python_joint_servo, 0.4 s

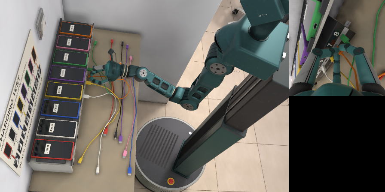R joints -3 -4 108 73 -19 109, 568 98 69, 79 30 -54, -49 -21 -84, 5, tips 0 -2 147, 13 7 152, -14 8 153. Torso joints 663. Base. Camera 205 733 1228, 7 -49 -87, -89 -41 17
arm.servo_j([-0.054, -0.078, 1.888, 1.275, -0.335, 1.902])
arm.gripper.move(0.005)
arm.move_thumb(0.000, -0.002, 0.147)
arm.move_index(0.013, 0.007, 0.152)
arm.move_middle(-0.014, 0.008, 0.153)
torso.move(0.663)
base.move(0.000, 0.000, 0.000)

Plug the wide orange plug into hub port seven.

arm.servo_j([-0.060, -0.063, 1.872, 1.271, -0.329, 1.905])
arm.gripper.move(0.000)
arm.move_thumb(0.000, -0.003, 0.147)
arm.move_index(-0.001, -0.001, 0.145)
arm.move_middle(0.001, 0.000, 0.145)
